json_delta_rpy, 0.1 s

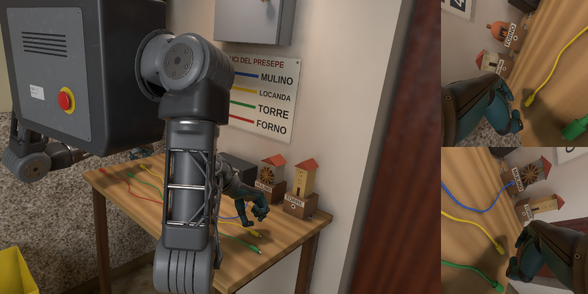R 342 -249 804, -11 -56 -82, 98 -20 0, 12, tips 17 28 107, 18 66 108, 6 44 74, -10 40 66. L 472 403 803, 11 56 -82, -98 20 0, 12, tips 17 -28 107, 18 -66 107, 6 -43 74, -10 -40 66. Base. Camera -394 -597 1308, 79 53 -32, 57 -82 6

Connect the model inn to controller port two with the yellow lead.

{"right": {"position": {"x": 2.7, "y": 3.0, "z": -9.5}, "rotation": {"roll": 0.0, "pitch": 0.0, "yaw": 0.8}, "grip": 0.12}, "left": {"position": {"x": 1.5, "y": -4.3, "z": -9.5}, "rotation": {"roll": 0.0, "pitch": 0.0, "yaw": -0.4}}}
